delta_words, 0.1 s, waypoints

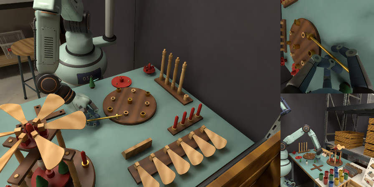R -153 606 591, 64 77 8, -76 64 -9, 31, tips 0 29 103, 18 11 147, -18 10 147. Base. Camera 1432, 2 62 78, 100 -4 0

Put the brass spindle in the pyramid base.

R right 0 tipnear 1 close 14t500500500i492495500m509495500 B500500500
